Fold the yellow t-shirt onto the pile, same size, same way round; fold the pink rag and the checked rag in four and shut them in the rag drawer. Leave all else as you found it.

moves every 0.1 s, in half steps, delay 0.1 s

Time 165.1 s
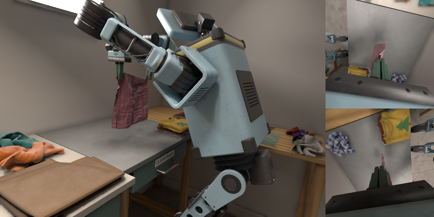C512 R482524547500600500582500442002e535488600 L450524500500600500418500558002e445473423

R509498496 L504500486
R511500497 L504500486
R511500497502500499500e505494503 L504500485
R511500497e504490499 L502500484e497512487
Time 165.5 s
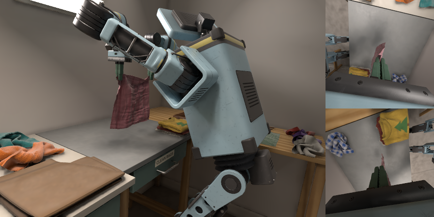C512 R484524546500600499582500442002e536488601 L451524497500600500418500558002e445474421

R509500496 L502500486e493518486
R507502498 L501502490e494516492
L499500496e497508495
hold
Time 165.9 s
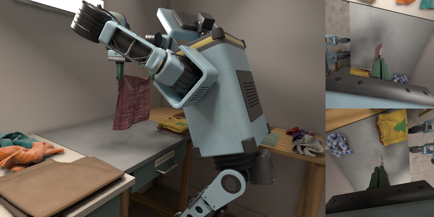C512 R486524545500600500582500442002e537487601 L451524495500600500418500558002e444476418

hold
hold
R501502502
hold
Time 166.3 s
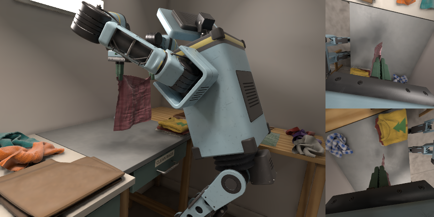C512 R486524545500600500582500442002e537487601 L451524495500600500418500558002e444477418

hold
hold
hold
hold
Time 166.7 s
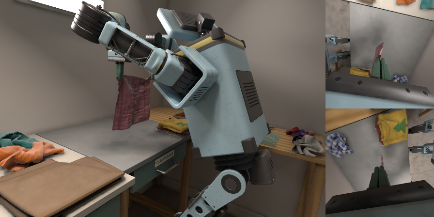C512 R486524545500600500582500442002e537487601 L451524495500600500418500558002e444477418

hold
hold
hold
hold
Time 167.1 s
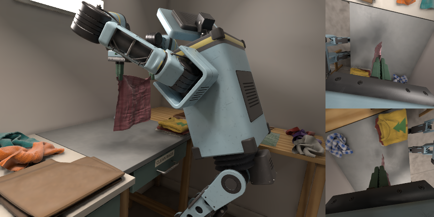C512 R486524545500600500582500442002e537487601 L451524495500600500418500558002e444477418

hold
hold
hold
hold
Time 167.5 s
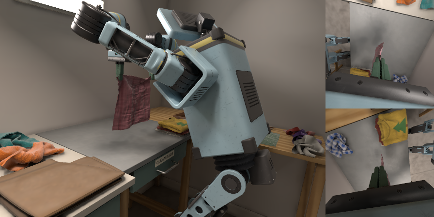C512 R486524545500600500582500442002e537487601 L451524495500600500418500558002e444477418

hold
hold
hold
hold
R502502494 L501500490
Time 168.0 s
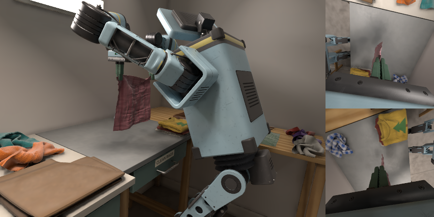C512 R486524545500600500582500442002e537487601 L451524495500600500418500558002e444477418

R504502486 L501500482
R503502480 L502500478
R503504480 L502502476
R504506478 L502504476
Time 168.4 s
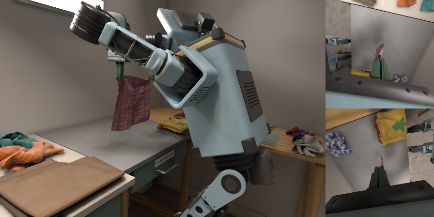C512 R486524541500600500582500442002e536487600 L452524491500600500418500558002e444478416

R504506476 L503504474
R505508474 L503504472
R506508471 L504506470
R504510468 L502508468
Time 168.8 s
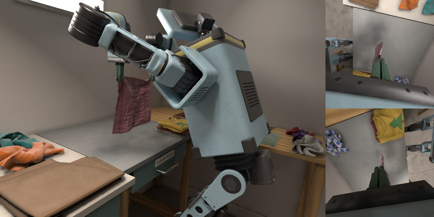C512 R487525536500600500582500442002e533487597 L453525486500600500418500558002e445480410

R504510468 L503510466
R504512468 L503510466
R505514466 L505510464
R505516464 L506512462
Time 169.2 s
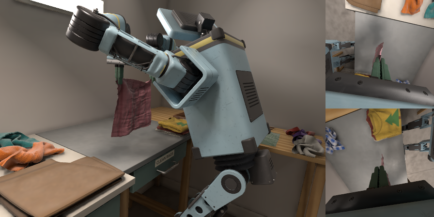C512 R488527529500600500582500442002e530487594 L454528479500600500418500558002e447483404

R506518462 L505516460
R506520460 L503520457
R506524460 L503524459
R502526468e484504481 L500526471e514516471
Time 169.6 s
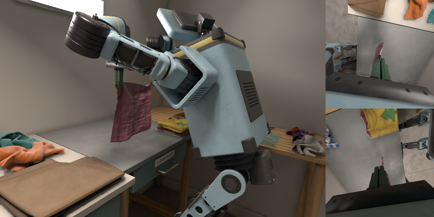C512 R489531521500600500582500442002e526487589 L455531471500600500418500558002e449489396

R497528479e489506487 L494526482e509514482
R486530496e491512494 L480528497e500516494
R475534510 L468532510e492512506
R466532518 L464530519e490502516
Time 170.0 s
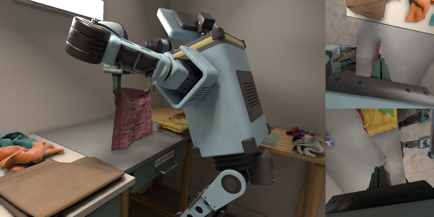C512 R487537517500600500582500442002e523489586 L453537468500600500418500558002e451493391

R465530522 L465528522
R466528526 L465526522
R466526526 L465524524
R464526528 L464524526
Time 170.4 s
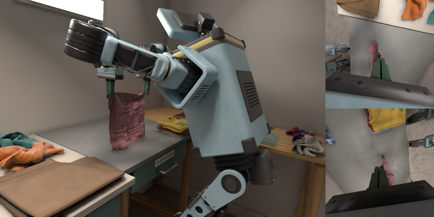C512 R480543522500600500582500442002e522493587 L446543472500600500418500558002e448493395

R464526528 L464522528
R464528528 L464524526
R466528526 L465524524
R466528526 L465526524
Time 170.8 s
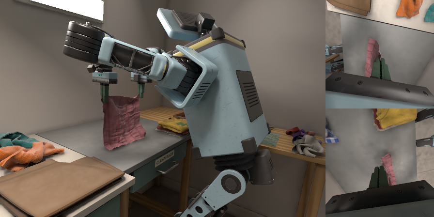C512 R472548527500600500582500442002e522497587 L438548478500600500418500558002e445493401

R466528526 L465528524e489496526
R467530524 L467528524
R469532525 L467526524
R469534525 L467530522
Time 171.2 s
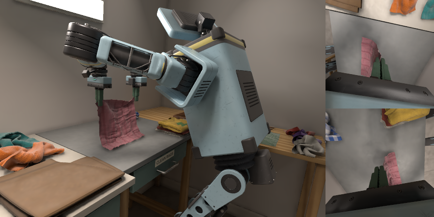C512 R465554532500600500582500442002e521501587 L431554483500600500418500558002e442493406

R469530525e495512495 L467530522
R469532523e494510492 L468528520
R471532523 L468528520
R471530523 L470528521
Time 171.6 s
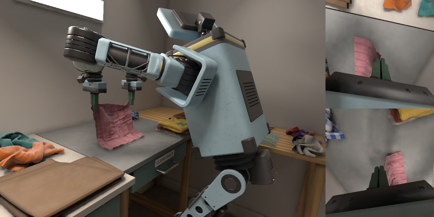C512 R458560537500600500582500442002e519504585 L424560488500600500418500558002e440495412

R471528523 L472528521
R473530522 L472528519
R473530522 L473528517
R473530522 L473526517
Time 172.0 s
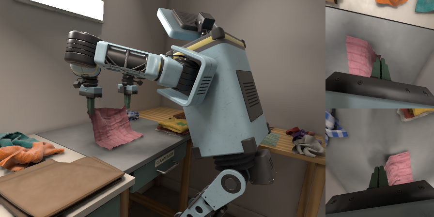C512 R452566541500600500582500442002e518508584 L418566492500600500418500558002e438498418

R476530520 L473526517
R476528519 L473524517e494502529
R476526519 L475524516e495504528
R478526519 L477522517
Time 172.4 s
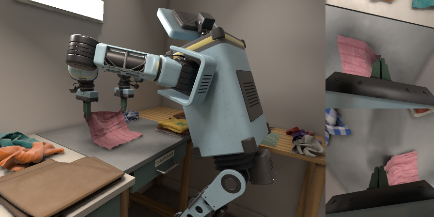C512 R447572545500600500582500442002e516512581 L413572496500600500418500558002e436500424

R481526518 L479524515
R481524518 L478520513
R481524516 L480520513
R481522516 L480518513
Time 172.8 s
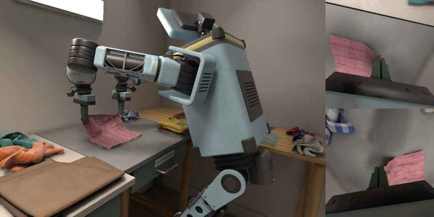C512 R443577548500600500582500442002e515515577 L408577499500600500418500558002e435502428

R484520514 L482518512
R486520513 L485516510
R488520513 L485516508
R489516511 L485514508
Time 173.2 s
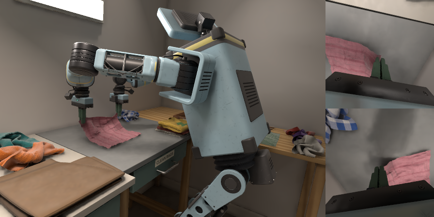C512 R439581551500600500582500442002e513518573 L405581501500600500418500558002e434504433

R491514510 L488512507
R494510507 L493506504
hold
R501502502
